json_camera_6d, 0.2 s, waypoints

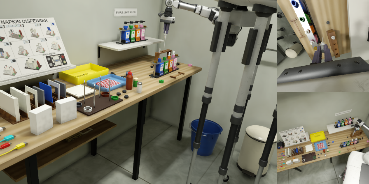R 222 -485 1978, -8 92 38, -75 -31 59, 10. Base. Camera 581, 8 -92 -38
{"arm": {"position": [0.222, -0.485, 1.978], "rotation": [-0.659, 0.232, -0.715, -0.747, -0.308, 0.589], "gripper": 0.010}, "base": [0.000, 0.000, 0.000]}

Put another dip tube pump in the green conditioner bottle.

{"arm": {"position": [0.220, -0.453, 1.931], "rotation": [-0.659, 0.226, -0.717, -0.747, -0.303, 0.591], "gripper": 0.000}, "base": [0.000, 0.000, 0.000]}
